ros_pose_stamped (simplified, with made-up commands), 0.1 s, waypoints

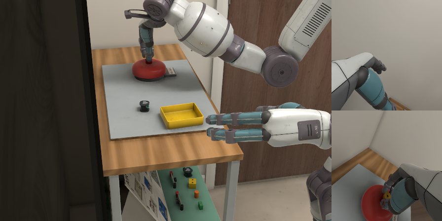R 616 -465 90, -1 1 -100, -12 -99 -1, 14, tips 22 40 153, 33 75 154, 8 75 154. L 627 241 242, 38 -86 -33, -92 -35 -16, 119, tips 21 13 152, 30 -130 154, 6 -130 154. Base. Camera 992 883 684, -27 -82 -51, -95 31 0
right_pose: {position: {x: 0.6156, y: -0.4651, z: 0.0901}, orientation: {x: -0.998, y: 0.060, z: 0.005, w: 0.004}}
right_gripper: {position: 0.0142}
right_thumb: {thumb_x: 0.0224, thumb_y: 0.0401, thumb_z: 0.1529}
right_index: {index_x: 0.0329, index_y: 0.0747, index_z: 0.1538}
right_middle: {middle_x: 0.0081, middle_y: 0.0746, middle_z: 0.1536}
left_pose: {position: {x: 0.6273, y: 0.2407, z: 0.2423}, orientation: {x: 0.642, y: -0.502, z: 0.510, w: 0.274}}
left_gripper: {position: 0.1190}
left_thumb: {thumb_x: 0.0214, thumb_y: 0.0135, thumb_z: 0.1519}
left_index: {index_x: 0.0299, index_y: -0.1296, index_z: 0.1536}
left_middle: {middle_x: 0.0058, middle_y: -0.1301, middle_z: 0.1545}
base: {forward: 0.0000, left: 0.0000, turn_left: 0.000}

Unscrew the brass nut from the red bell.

right_pose: {position: {x: 0.6149, y: -0.4677, z: 0.0908}, orientation: {x: -0.997, y: -0.077, z: 0.001, w: 0.006}}
right_gripper: {position: 0.0000}
right_thumb: {thumb_x: 0.0240, thumb_y: 0.0654, thumb_z: 0.1438}
right_index: {index_x: 0.0315, index_y: 0.0653, index_z: 0.1507}
right_middle: {middle_x: 0.0079, middle_y: 0.0647, middle_z: 0.1492}
left_pose: {position: {x: 0.6270, y: 0.2400, z: 0.2425}, orientation: {x: 0.643, y: -0.502, z: 0.510, w: 0.274}}
base: {forward: 0.0000, left: 0.0000, turn_left: -0.001}
